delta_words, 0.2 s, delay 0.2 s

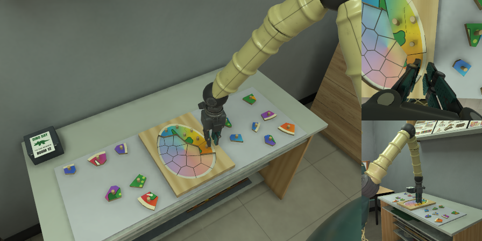R 104 865 731, 0 100 0, 97 0 26, 17. Camera 944, -1 72 69, 100 2 0

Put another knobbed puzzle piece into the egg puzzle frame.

R right 96 up 11 away 29 cw 3 open 7
